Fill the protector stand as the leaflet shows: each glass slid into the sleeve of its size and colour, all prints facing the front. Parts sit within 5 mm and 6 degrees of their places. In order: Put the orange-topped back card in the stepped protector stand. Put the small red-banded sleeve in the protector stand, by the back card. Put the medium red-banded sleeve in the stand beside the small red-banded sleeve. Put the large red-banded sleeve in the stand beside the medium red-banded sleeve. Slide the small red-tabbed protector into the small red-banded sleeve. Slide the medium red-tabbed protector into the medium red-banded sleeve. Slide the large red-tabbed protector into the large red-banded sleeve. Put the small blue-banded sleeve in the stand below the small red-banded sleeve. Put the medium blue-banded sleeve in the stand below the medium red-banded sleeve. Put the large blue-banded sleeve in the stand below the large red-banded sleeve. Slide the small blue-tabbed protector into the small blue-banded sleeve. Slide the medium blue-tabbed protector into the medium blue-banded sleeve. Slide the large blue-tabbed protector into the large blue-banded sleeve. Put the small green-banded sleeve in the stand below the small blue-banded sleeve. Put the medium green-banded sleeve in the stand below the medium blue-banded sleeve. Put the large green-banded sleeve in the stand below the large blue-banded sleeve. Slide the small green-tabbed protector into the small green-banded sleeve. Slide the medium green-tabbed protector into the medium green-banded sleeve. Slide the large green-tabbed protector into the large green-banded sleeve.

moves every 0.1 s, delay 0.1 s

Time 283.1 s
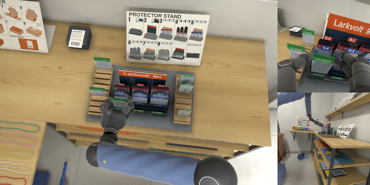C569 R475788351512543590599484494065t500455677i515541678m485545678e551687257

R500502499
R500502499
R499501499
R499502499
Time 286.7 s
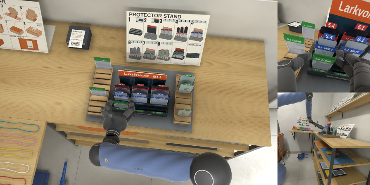C569 R476799351512543590599484495077t500450677i515548678m485549678e550694261

R498481488
R495479486t500496500i500505500m500504500
R486477490t500494500i500507500m500506500e489488493
R475477497
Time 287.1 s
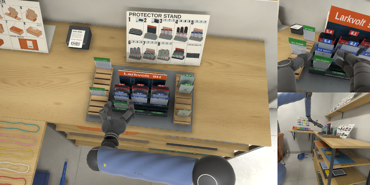C569 R473790347512543590599484495083t500447677i515552678m485552678e549688258

R465478506i500503500
R461480514501501500500
R459484521
R461490526
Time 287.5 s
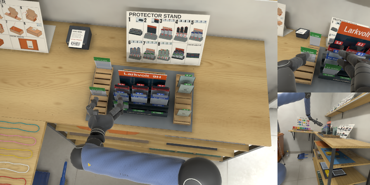C569 R458783353513542590599484493088t500444677i515555678m485555678e536688257

R468497531
R476504532
R485510530501499501500
R491515524e490519509
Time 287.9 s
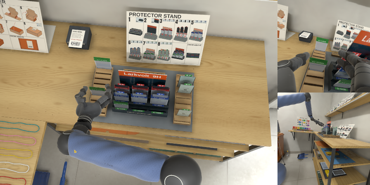C569 R447784366513543589599484493088t500444677i515555678m485555678e527695260

R496515513
R499513503
R500507499
hold
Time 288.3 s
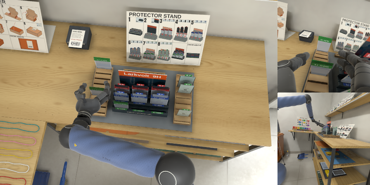C569 R446790370512542590599485494088t500444677i515555678m485555678e525698262

R500499499
hold
R499500499
R500503499
